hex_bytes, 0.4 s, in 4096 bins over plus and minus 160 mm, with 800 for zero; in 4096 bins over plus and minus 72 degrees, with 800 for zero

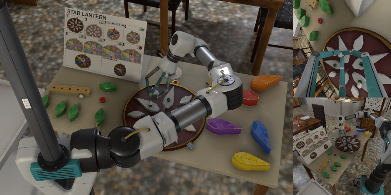R -26 1230 1016, -45 87 -20, 88 47 3, 11, tips 0 -13 199, 6 3 198, -13 8 199. Base. Camera 1304, -3 78 63, 100 4 0

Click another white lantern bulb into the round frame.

856AD07877F16F3999FFF8008008008008008008007F3800800800800
